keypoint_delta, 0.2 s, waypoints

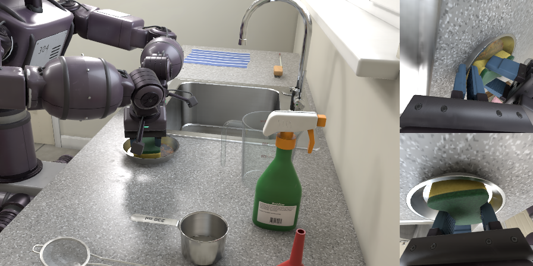R -115 427 860, -5 94 35, -99 0 -14, 44. L -104 428 928, 0 82 -58, 2 -58 -82, 7. Camera 1362, 2 41 91, 100 -4 0

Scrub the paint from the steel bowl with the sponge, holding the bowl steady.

R516502501509500491516500510 L500500500501502504501497497
